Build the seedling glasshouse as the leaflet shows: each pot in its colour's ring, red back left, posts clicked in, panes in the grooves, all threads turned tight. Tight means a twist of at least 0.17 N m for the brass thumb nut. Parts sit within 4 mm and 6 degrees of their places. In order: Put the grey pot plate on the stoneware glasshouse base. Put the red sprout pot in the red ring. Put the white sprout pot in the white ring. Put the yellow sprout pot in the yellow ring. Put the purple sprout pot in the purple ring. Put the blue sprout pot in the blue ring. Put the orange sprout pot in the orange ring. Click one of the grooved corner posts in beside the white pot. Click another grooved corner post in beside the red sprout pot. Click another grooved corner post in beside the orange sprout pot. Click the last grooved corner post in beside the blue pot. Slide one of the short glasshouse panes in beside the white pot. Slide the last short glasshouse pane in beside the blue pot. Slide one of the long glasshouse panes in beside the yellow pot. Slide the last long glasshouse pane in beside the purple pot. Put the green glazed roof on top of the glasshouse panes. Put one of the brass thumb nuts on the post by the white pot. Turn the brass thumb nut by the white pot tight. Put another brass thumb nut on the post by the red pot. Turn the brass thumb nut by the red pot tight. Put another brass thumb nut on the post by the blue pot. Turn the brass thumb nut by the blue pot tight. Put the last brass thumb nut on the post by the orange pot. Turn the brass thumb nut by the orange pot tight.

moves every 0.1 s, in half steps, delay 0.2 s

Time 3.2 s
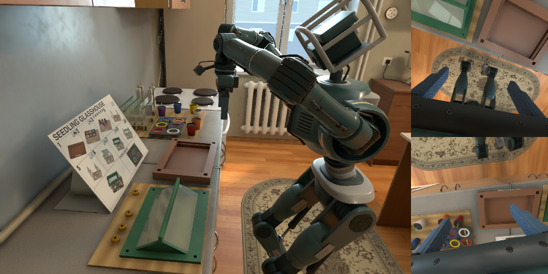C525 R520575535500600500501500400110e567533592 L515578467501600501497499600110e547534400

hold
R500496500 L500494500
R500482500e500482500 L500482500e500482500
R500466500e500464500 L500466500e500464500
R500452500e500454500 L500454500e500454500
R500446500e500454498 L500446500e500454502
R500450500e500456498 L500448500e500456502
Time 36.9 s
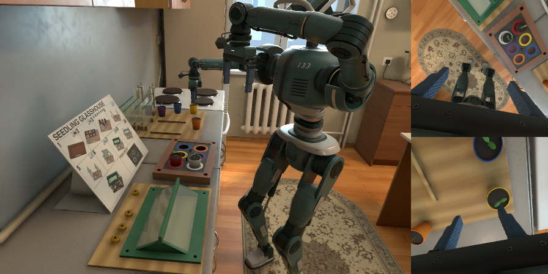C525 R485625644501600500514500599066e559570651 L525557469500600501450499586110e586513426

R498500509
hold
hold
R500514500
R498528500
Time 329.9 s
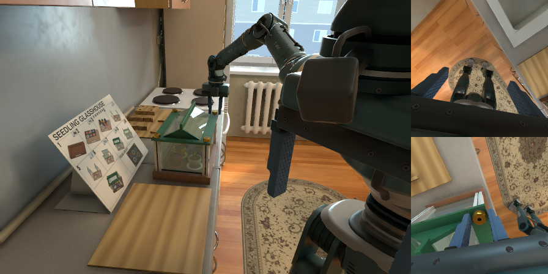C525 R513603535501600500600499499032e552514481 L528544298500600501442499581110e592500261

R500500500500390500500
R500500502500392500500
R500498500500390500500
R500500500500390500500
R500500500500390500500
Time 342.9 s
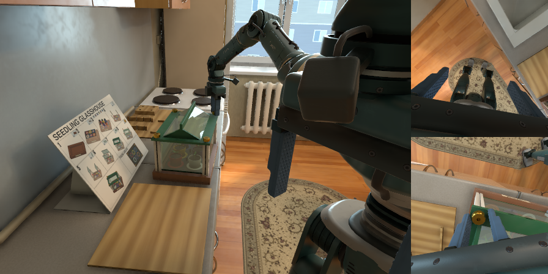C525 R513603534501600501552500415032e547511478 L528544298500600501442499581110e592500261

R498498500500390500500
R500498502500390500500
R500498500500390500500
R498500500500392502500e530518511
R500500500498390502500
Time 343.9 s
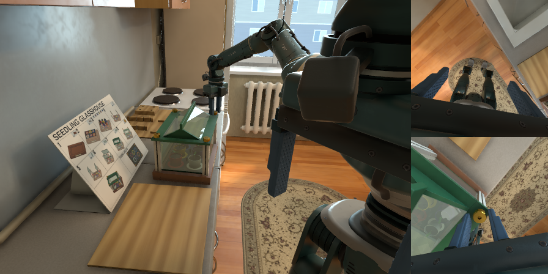C525 R513603535502600500554499584032e559519483 L528544298500600501442499581110e592500261

R500500500500390500500
R500500500500390500500
R498500500500392500500e513522506
R500500500500390500500
R500500502500392500500
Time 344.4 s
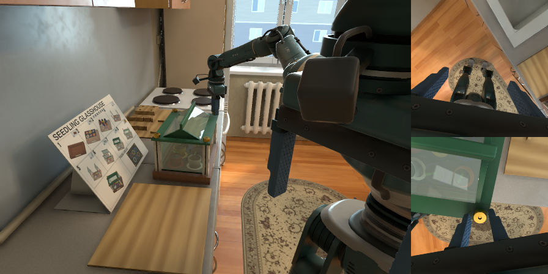C525 R513603535501600501458500591032e563524484 L528544298500600501442499581110e592500261

R500498500500392500500
R500498500500390500500
R500500500500390500500
R500500500500392500500
R500500500500398500500e509518502
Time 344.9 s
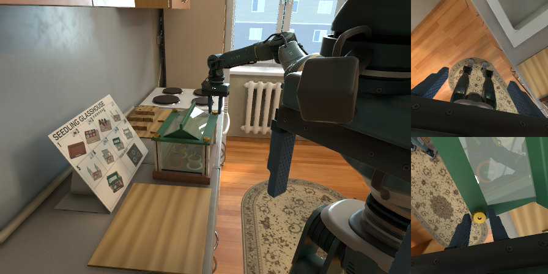C525 R513603534501600500401501512032e565528485 L528544298500600501442499581110e592500261

R500500500500434500500
hold
hold
hold
R500500500500516500468
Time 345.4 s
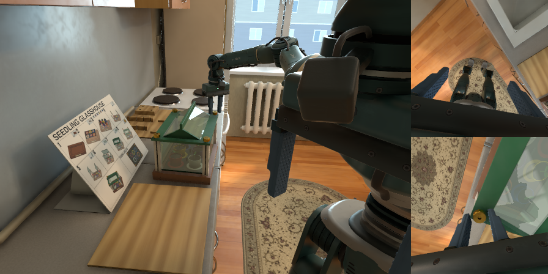C525 R513603535501600501411501455032e566530485 L528544298500600501442499581110e592500261

R500500500500536500500
R500500500500568500500
R500500500500594500500
R500500500500608500500
R500500500500610500500e494490499
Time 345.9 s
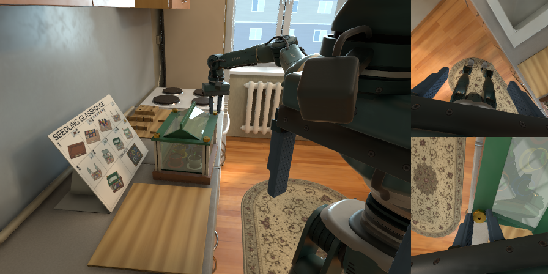C525 R513603535501600501401501490024e565528485 L528544298500600501442499581110e592500261

R500502500500610500500
R500502500500610500500
R500502500498612500500
R500502500498612500500
R502502500500610498500
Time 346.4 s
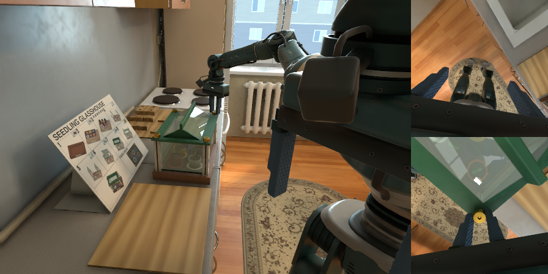C525 R513603535501600501439500579024e563524484 L528544298500600501442499581110e592500261

R502502498500610498500
R502502498498610498500e487486496
R502504498498610498500
R502504498498612498500
R502504498498610498500
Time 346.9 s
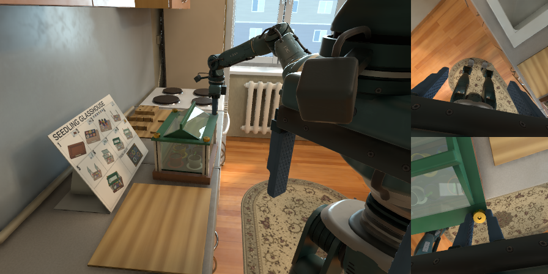C525 R513603535501600501536499593024e559519483 L528544298500600501442499581110e592500261

R502504498498610498500
R502504498498610498500e480488493
R502504498498608498500
R502506498498610498500
R502506498498612498500
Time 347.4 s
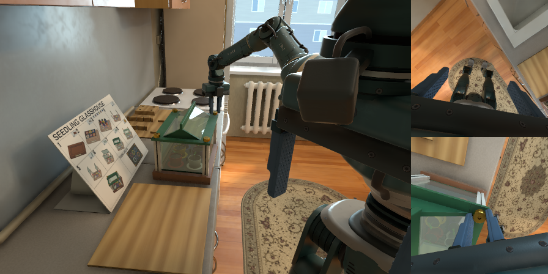C525 R513602535501600501598499519024e554515481 L528545298500600501442499581110e592500261

R502506498500612498500
R502506498500612498500e476490492
R502506498498610498500
R502508498498610498500
R502508498498610498500
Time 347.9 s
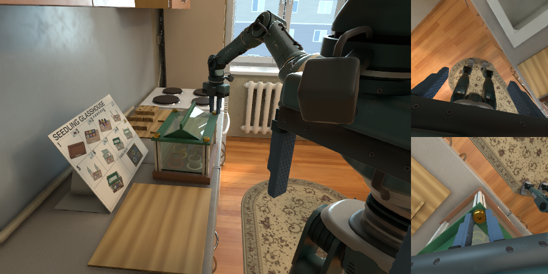C525 R513602535500600501567501426024e547511479 L528544298500600501442499581110e592500261

R504508497498610498500
R504508497497606496500
R504508497497588496500
R504508497498564498510
R504508497498534498508
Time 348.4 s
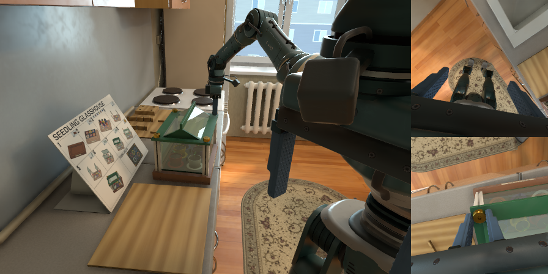C525 R513602535500600501475501403024e539509475 L528545298500600501442499581110e592500261

R502508498498512498500
hold
R500498500500492500500e509500504
R500498500500456500500e520502507
R498500500500418500500
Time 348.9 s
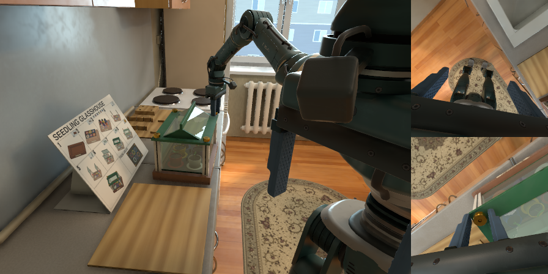C525 R513603535501600500455501411032e538510475 L528544298500600501442499581110e592500261

R498500500500400500500
R500498500500396502500
R500498500500394502500
R500500500500396500500
R498500500500396500500
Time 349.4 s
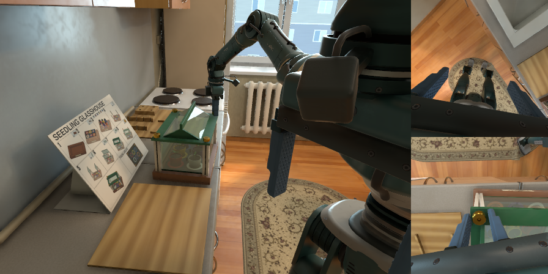C525 R513603534501600500531500405032e545511478 L528544298500600501442499581110e592500261

R498500500500396500500e531514513
R500498500500396502500
R500498500500396502500
R500500500500396500500
R498500500500396500500
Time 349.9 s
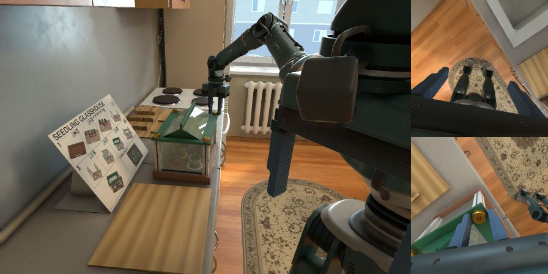C525 R513603535501600500596499471032e552514481 L528544299500600501442499581110e592500261

R500500500500396500500
R500500500500396502500
R500500500500396502500
R500498500500394500500
R500500500500396500500
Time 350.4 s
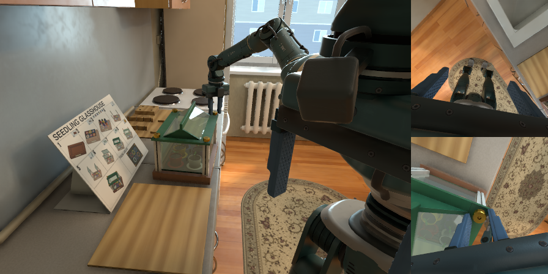C525 R513603535501600500578499563032e558518482 L528544298500600501442499581110e592500261

R500500500500396500500e518520507
R500500502500396502500
R500498500500394502500
R500498500500396500500
R500500500500396500500
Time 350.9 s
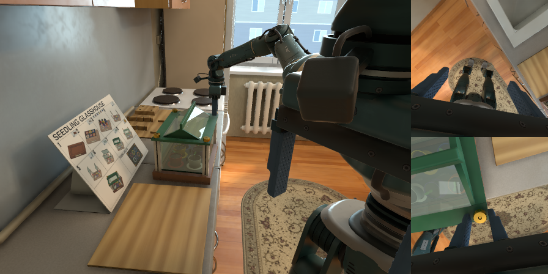C525 R513603535501600500493500600032e562523484 L528544298500600501442499581110e592500261

R498500500500396500500
R500500500500402500500
R500500500500438500500
hold
hold
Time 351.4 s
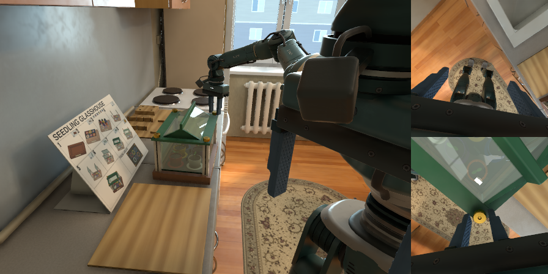C525 R513603535501600500417501555032e564526485 L528544298500600501442499581110e592500261

R500500500500500500500
hold
R500500500500502500468
R500500500500516500500e504502499
R500498500502536500500
R500498500500568500500
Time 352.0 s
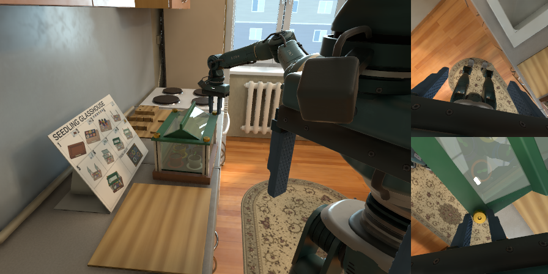C525 R513603535501600500417501556024e564526485 L528544298500600501442499581110e592500261

R500500500500596500500
R500500500500610500500
R500500500500614500500e491484496
R502500500500614500500
R502500500500614500500
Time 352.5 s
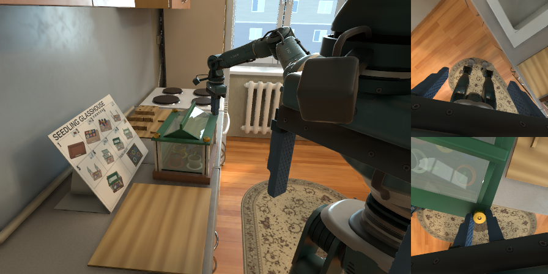C525 R513603535501600501486499599023e562523484 L528544298500600501442499581110e592500261

R502500498500614500500
R502500498500614500500
R502502498500614498500
R502502498498610498500e482488493
R502502498498590498500
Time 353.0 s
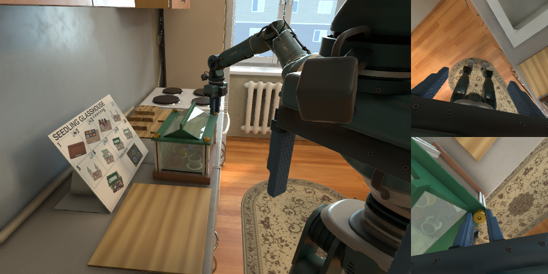C525 R513603535500600501579499561023e557517482 L528544299500600501442499581110e592500261

R502502498498570500500
R502502498498558500500
R502502498500554498500
R502502498500556498500
R502502498498556500500
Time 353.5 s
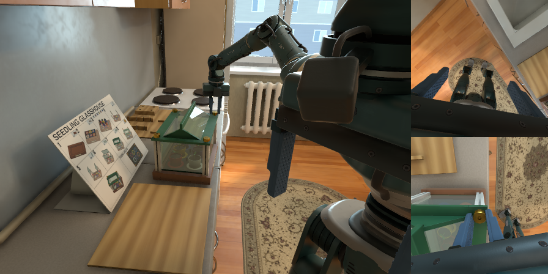C525 R513603535501600501600499499023e553515481 L528544298500600501442499581110e592500261

R502502498498556500500
R502502498498556498500
R502502498500556498500e489496498
R502502498500554500500
R500500500500494500500
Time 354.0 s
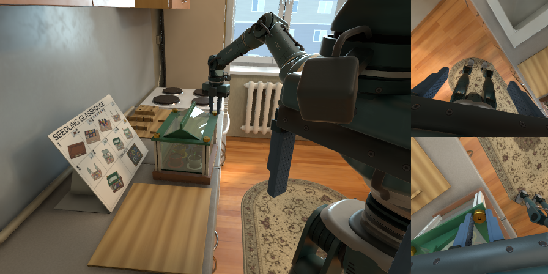C525 R513603535501600501586500449023e550513480 L528544298500600501442499581110e592500261

hold
hold
hold
hold
R500500500500512500500
R500500500500526500500
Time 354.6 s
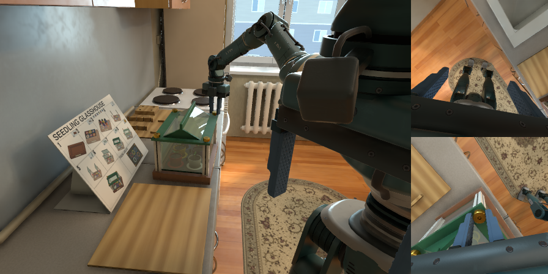C525 R513603535500600501587500451023e551513480 L528544298500600501442499581110e592500261

R500500500500534500500
R500500500500532500500
R500500500500520500500
hold
R500500500500504500500
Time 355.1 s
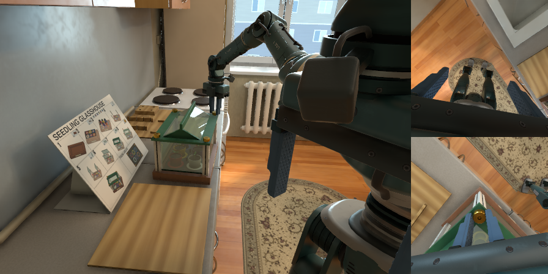C525 R513603535501600502574501433023e549512479 L528544298500600501442499581110e592500261

hold
hold
R500500500498502500517
hold
hold
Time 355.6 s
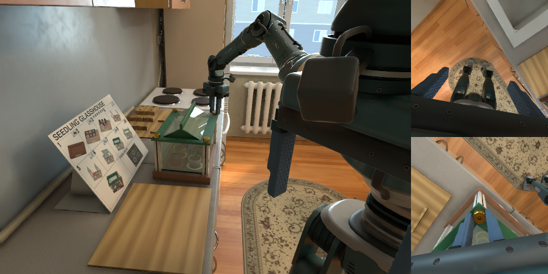C525 R513603535501600502573501432024e549512479 L528544298500600501442499581110e592500261

hold
hold
hold
R500492500502500500530
R500480500
R500456500500500500500
